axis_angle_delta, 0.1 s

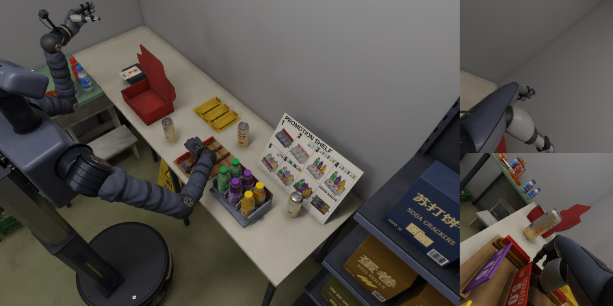R 558 -117 28, 30 34 -89, 9 92 38, 12, tips 15 28 124, 15 66 126, 7 43 75, -10 40 66, -22 39 60. L 546 331 606, 92 -40 5, -40 -92 -1, 96, tips 15 12 123, 21 -106 124, 4 -106 125, -13 -107 122, -28 -104 102. Base. Camera -70 -867 1272, 47 38 -80, 62 -78 -1

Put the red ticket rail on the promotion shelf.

right position: 0.1 0.0 0.0; rotation: -0.54 -0.71 -0.44 0.1; gripper: 1.1; thumb: 0.0 0.2 0.0; index: 0.0 -0.4 -0.1; middle: 0.0 0.0 -0.1; ring: 0.0 0.0 0.0; little: 0.1 0.0 -0.1
left position: 0.0 0.0 0.0
base: 0.0 0.0 0.0
